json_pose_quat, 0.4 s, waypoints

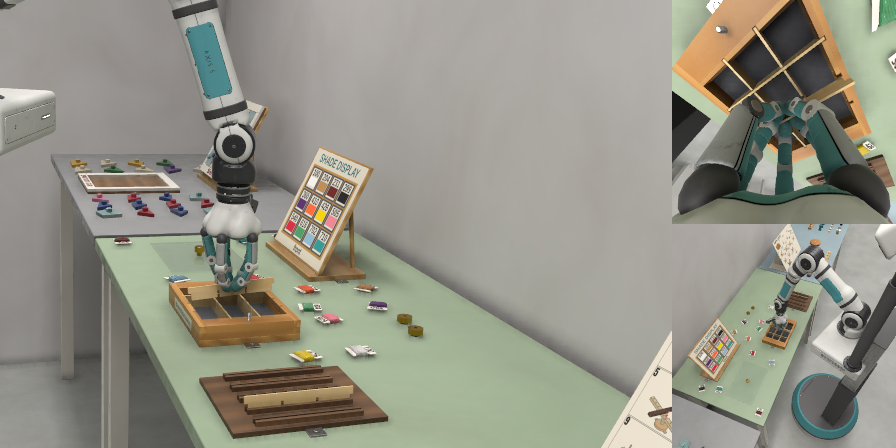R 509 64 929, -1 3 -100, 33 -94 -3, 11, tips 0 -10 146, 10 -3 147, 8 13 147, -8 13 146, -8 -1 150. Base. Camera 628 -1532 1394, 4 98 -21, 100 -3 6
{"arm": {"position": [0.509, 0.064, 0.929], "rotation": [0.017, -0.986, -0.168, 0.002], "gripper": 0.011, "thumb": [0.000, -0.010, 0.146], "index": [0.010, -0.003, 0.147], "middle": [0.008, 0.013, 0.147], "ring": [-0.008, 0.013, 0.146], "little": [-0.008, -0.001, 0.150]}, "base": [0.000, 0.000, 0.000]}

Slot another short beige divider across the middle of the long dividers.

{"arm": {"position": [0.509, 0.062, 0.929], "gripper": 0.000, "thumb": [0.000, -0.007, 0.143], "index": [0.006, 0.000, 0.144], "middle": [0.006, 0.008, 0.144], "ring": [-0.006, 0.008, 0.144], "little": [-0.003, 0.005, 0.147]}}
